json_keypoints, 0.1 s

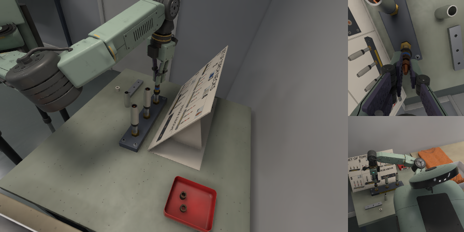R 612 290 151, 0 0 -100, -99 14 0, 10. Base. Camera 899 -192 526, -26 65 -71, 86 49 14
{"arm": {"points": [611.9, 290.5, 271.3, 626.6, 288.2, 151.3, 596.5, 292.5, 151.4]}, "base": [0.0, 0.0, 0.000]}

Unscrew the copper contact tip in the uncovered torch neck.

{"arm": {"points": [611.3, 289.9, 272.3, 621.0, 294.0, 152.3, 602.2, 287.0, 152.2]}}
